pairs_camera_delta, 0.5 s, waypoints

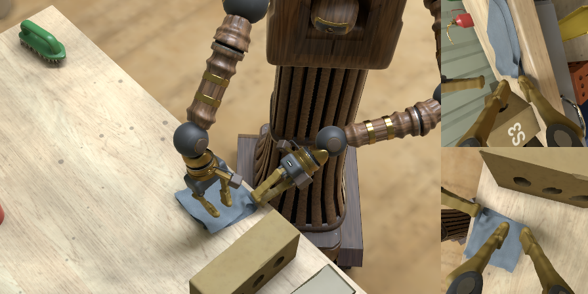R -2 130 1538, 28 69 67, -73 60 -33, 21. L 93 116 1619, -78 62 12, 40 33 85, 16. Camera 1422, 1 -58 -82

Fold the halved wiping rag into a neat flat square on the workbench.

R: position x=+0 y=+0 z=+0 | L: position x=+6 y=-10 z=-4 rotation rx=+6.7 ry=+9.7 rz=-7.1
